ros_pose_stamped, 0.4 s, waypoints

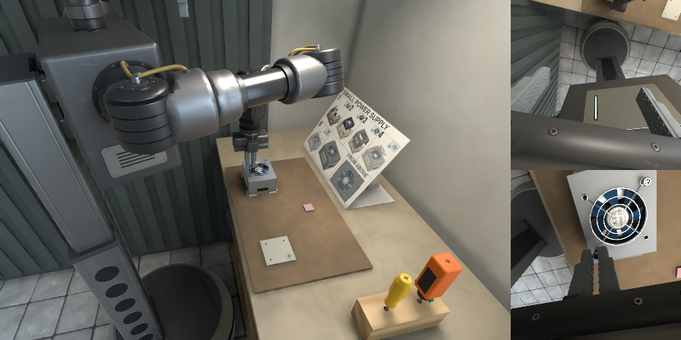R 398 -43 124, -1 -1 -100, 94 -34 0, 8. L 270 59 593, 0 0 -100, -35 -94 0, 110. Base. Camera 1 -700 703, 42 66 -62, 85 -53 1
right_pose: {position: {x: 0.3978, y: -0.0428, z: 0.1242}, orientation: {x: 0.818, y: 0.575, z: -0.004, w: 0.000}}
right_gripper: {position: 0.0080}
left_pose: {position: {x: 0.2697, y: 0.0593, z: 0.5930}, orientation: {x: -0.984, y: 0.179, z: 0.002, w: 0.002}}
left_gripper: {position: 0.1100}
base: {forward: 0.0000, left: 0.0000, turn_left: 0.000}

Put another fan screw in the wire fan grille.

right_pose: {position: {x: 0.4173, y: 0.0073, z: 0.1230}, orientation: {x: 0.818, y: 0.575, z: -0.001, w: 0.000}}
right_gripper: {position: 0.0061}
left_pose: {position: {x: 0.2698, y: 0.0592, z: 0.5930}, orientation: {x: -0.984, y: 0.179, z: 0.002, w: 0.001}}
base: {forward: 0.0000, left: 0.0000, turn_left: -0.001}
